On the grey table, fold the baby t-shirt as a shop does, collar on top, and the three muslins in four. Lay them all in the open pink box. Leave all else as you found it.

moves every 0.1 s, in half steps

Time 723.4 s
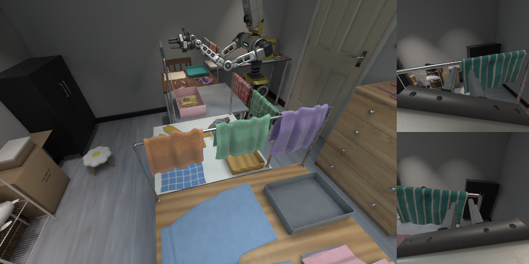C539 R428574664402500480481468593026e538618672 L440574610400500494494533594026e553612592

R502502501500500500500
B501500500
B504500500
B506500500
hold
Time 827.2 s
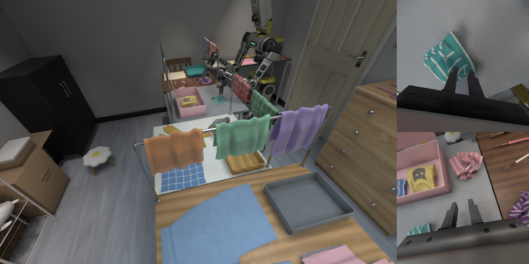C539 R502657665444582488480500598025e588653694 L544687619500600499555501583024e608653592

hold
L500500500
hold
L500500500500504500500
L500500500500510500500
L500500500500518500500
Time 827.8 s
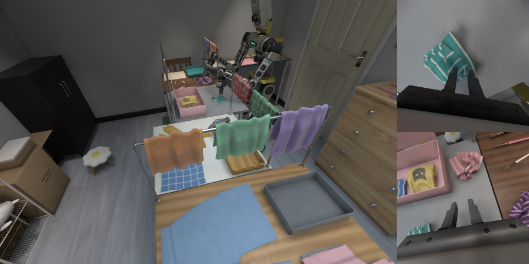C539 R502657665444582488480500598025e588653694 L544687619500600499559501580024e607652592

L503502499500526500500e499500493
L503504499500532500500
L503504499500536500500
L501504498500534500500
L501506498500530500500
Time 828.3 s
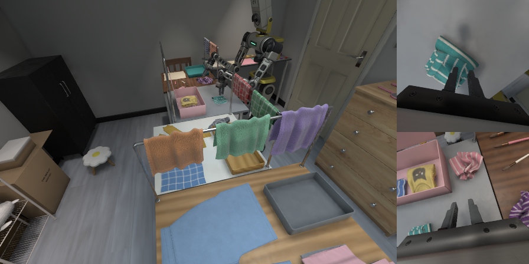C539 R502657665444582488480500598025e588653694 L544688618500600499581501559024e607652588

L502510496501526498500
L501512498501520498500
L503512499500514500500
L503514499500510500500
L503520499500506500500
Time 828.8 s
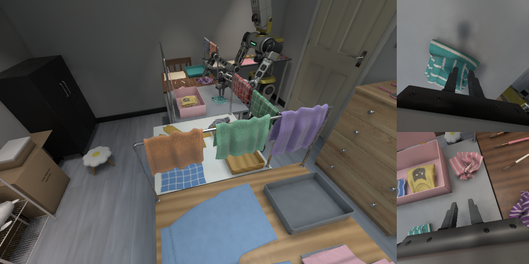C539 R502657665444582488480500598025e588653694 L545692618500600499589500545024e607652585

L501528498
L501528498
L500522500
L500516500
hold
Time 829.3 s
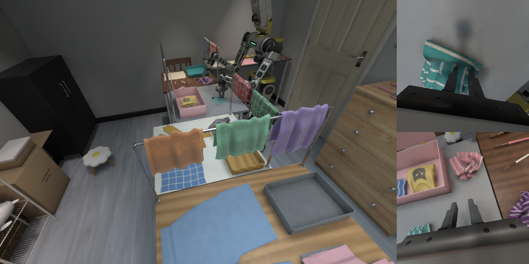C539 R502657665444582488480500598025e588653694 L545698618500600499589500545024e608652585

hold
hold
L502500501500500500497
L504502502
L504502502500500500497
L504502502
